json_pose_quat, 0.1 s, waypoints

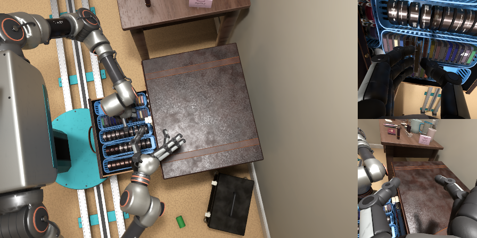R 434 -69 473, 40 89 -22, 89 -33 30, 64, tips 0 -42 145, 23 102 129, 0 40 147, -23 102 130. L 309 82 114, 8 0 -100, -100 -4 -8, 8, tips 0 13 144, 23 -13 146, 0 -13 146, -23 -13 146. Camera 498 -197 1504, 3 15 -99, 98 -19 0
{"right": {"position": [0.434, -0.069, 0.473], "rotation": [0.252, -0.581, -0.522, -0.571], "gripper": 0.064, "thumb": [0.000, -0.042, 0.145], "index": [0.023, 0.102, 0.129], "middle": [0.000, 0.040, 0.147], "ring": [-0.023, 0.102, 0.130]}, "left": {"position": [0.309, 0.082, 0.114], "rotation": [0.028, -0.721, 0.692, -0.028], "gripper": 0.008, "thumb": [0.000, 0.013, 0.144], "index": [0.023, -0.013, 0.146], "middle": [0.000, -0.013, 0.146], "ring": [-0.023, -0.013, 0.146]}}

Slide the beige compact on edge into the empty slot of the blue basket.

{"right": {"rotation": [0.250, -0.583, -0.522, -0.570]}, "left": {"position": [0.309, 0.082, 0.106], "gripper": 0.000, "thumb": [0.000, 0.004, 0.140], "index": [0.023, -0.008, 0.145], "middle": [0.000, -0.008, 0.145], "ring": [-0.023, -0.008, 0.145]}}
